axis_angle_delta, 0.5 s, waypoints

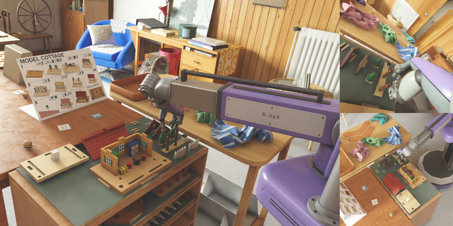R 611 222 130, 0 0 -100, 16 -99 0, 27, tips 15 26 122, 24 69 123, 7 69 123, -9 31 78, -18 33 70. Base. Camera -299 714 692, 80 -42 -43, -42 -90 10

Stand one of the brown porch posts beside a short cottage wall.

position: -0.1 0.0 -3.3; gripper: 1.7; thumb: 0.0 0.5 0.0; index: 0.0 -0.4 0.0; middle: 0.0 -0.5 0.0; ring: 0.0 0.0 0.0; little: 0.0 0.0 0.0
base: 0.0 0.0 0.0
